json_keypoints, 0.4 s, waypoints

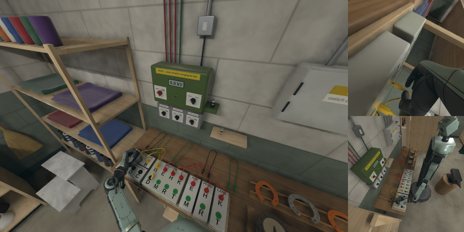R 517 -403 98, -39 -91 -18, 92 -39 0, 3, tips 23 40 129, 24 72 130, 8 52 89, -13 48 79. Base. Head -62 38. Camera 71 -76 839, 37 -70 -62, -88 -47 0
{"arm": {"points": [563.1, -294.3, 119.6, 506.1, -398.3, 98.0, 527.6, -407.5, 98.0], "thumb": [22.5, 39.7, 129.1], "index": [24.2, 72.1, 130.3], "middle": [8.1, 52.3, 88.8], "ring": [-13.3, 48.2, 79.1]}, "base": [0.0, 0.0, 0.000], "head": [-1.083, 0.664]}

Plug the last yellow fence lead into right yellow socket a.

{"arm": {"points": [563.6, -295.3, 116.3, 508.1, -400.0, 94.7, 526.5, -407.8, 94.7], "thumb": [21.8, 46.2, 128.4], "index": [24.4, 63.5, 130.5], "middle": [8.1, 52.1, 88.7], "ring": [-13.3, 48.4, 80.3]}, "base": [0.1, 0.0, -0.001]}
